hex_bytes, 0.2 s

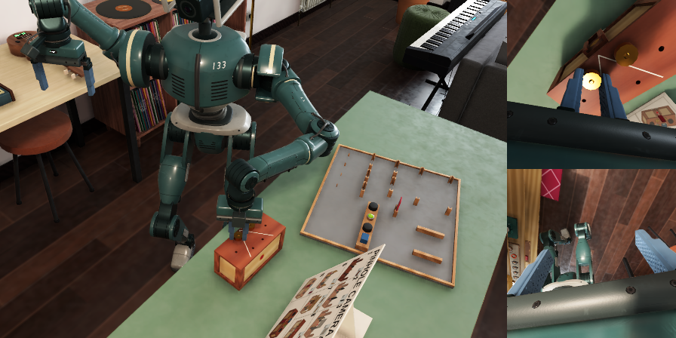R -425 582 947, 0 100 0, -99 0 11, 110. L 20 867 737, 0 100 0, 100 0 -4, 22. Base. Camera 976, 5 65 76, 100 -7 0

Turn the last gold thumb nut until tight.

8008008008008008000007FF80080880B814D45FFD800800800
